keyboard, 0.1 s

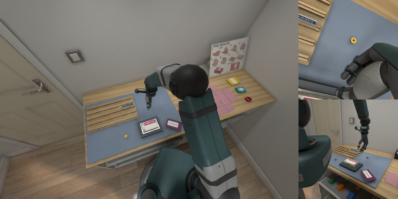R -6 735 408, -5 80 -60, 6 60 80, 15, tips 15 31 124, 21 62 125, 4 61 126. Base. Head 26 57. Camera 875, 0 84 54, 100 0 0

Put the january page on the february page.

> a8 f1 w4 i2 q1 j1
